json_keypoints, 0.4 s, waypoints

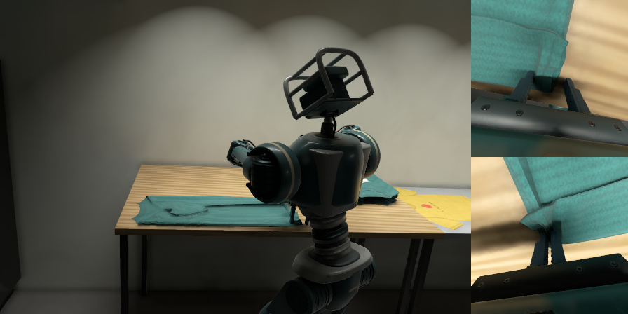R 427 -260 23, 1 0 -100, 55 84 0, 7. L 222 -159 14, 4 4 -100, -55 -83 -6, 54. Base. Camera -721 1010 695, 73 -62 -28, -63 -77 7
{"right": {"points": [426.4, -259.8, 142.6, 419.7, -271.5, 22.6, 434.4, -249.0, 22.6]}, "left": {"points": [217.8, -164.1, 134.0, 201.9, -189.6, 12.2, 242.4, -128.1, 16.3]}, "base": [0.0, 0.0, 0.000]}

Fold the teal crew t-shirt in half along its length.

{"right": {"points": [426.8, -260.6, 142.2, 420.1, -271.5, 22.2, 434.4, -249.5, 22.3]}, "left": {"points": [219.8, -160.7, 131.1, 206.1, -182.4, 9.6, 241.3, -129.2, 12.9]}}
